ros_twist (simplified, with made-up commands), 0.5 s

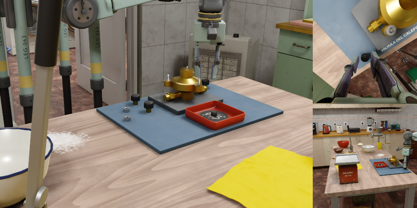R 631 177 56, 0 0 -100, -67 -74 0, 32. Camera 1341 -631 371, -70 61 -36, 65 76 2

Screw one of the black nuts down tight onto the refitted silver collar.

twist: {linear: {x: 0.000, y: 0.001, z: -0.022}, angular: {x: 0.00, y: 0.00, z: 0.00}}
gripper: {position: 0.017}
